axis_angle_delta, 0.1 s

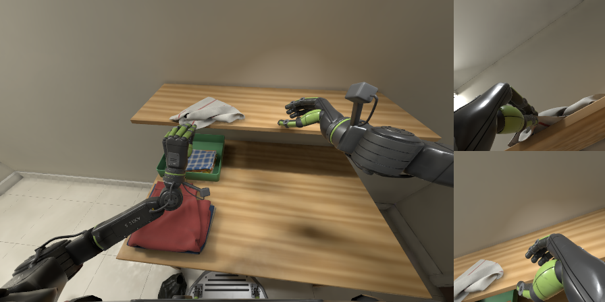R 469 -169 444, 55 68 -48, 83 -52 21, 44, tips 15 17 124, 21 76 125, 4 76 126, -13 76 121, -27 78 109. L 501 114 371, 98 -21 7, 6 -2 -100, 0, tips 17 -42 126, 23 -52 126, 8 -49 127, -13 -47 122, -28 -49 109. Base. Head 0 46. Camera 103 -1 678, 70 0 -72, 0 -100 0

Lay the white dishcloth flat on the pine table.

right position: 0.0 0.0 0.0; thumb: 0.0 0.0 0.0; index: 0.0 0.0 0.0; middle: 0.0 0.0 0.0; ring: 0.0 0.0 0.0; little: 0.0 0.0 0.0
left position: -0.2 0.0 1.5; rotation: 0.18 0.98 -0.11 4.7; thumb: 0.1 -3.3 -1.5; index: -0.4 1.9 -0.8; middle: -0.3 1.0 -0.6; ring: 0.0 0.0 0.0; little: 0.0 0.0 0.0
base: 0.0 0.0 0.0
